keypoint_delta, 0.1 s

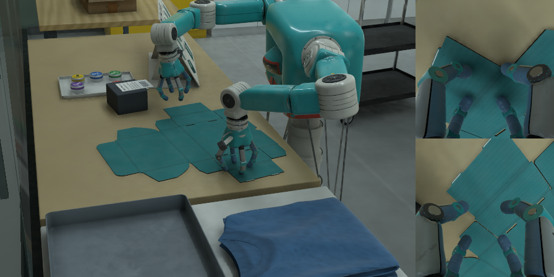R -88 746 1810, 17 98 9, 45 0 -89, 58, tips 0 -36 123, 35 0 123, 0 35 123, -36 0 123. L 105 814 1450, 6 100 2, -97 6 -25, 56, tips 0 36 122, 31 0 122, 0 -33 123, -32 0 122. Base. Camera 1629, 1 45 89, 100 -2 0

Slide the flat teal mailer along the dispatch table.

R498539500498500504502500495t500500500i500500500m500500500r500500500 L501508500512501503501498500t500498500i500500501m500502500r499500501
